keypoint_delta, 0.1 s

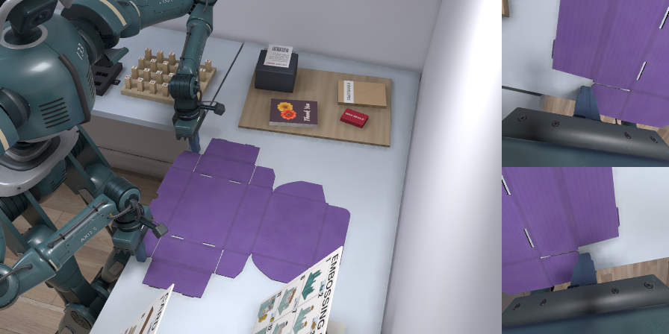R -236 1156 850, 9 100 -3, -27 -1 -96, 0. L -132 1156 1223, 11 99 -2, -26 1 -97, 0. Base. Camera 1170, 1 71 71, 100 -2 0

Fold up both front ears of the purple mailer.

R510495498501500502501500502 L511494495499500498499500498 B500500500
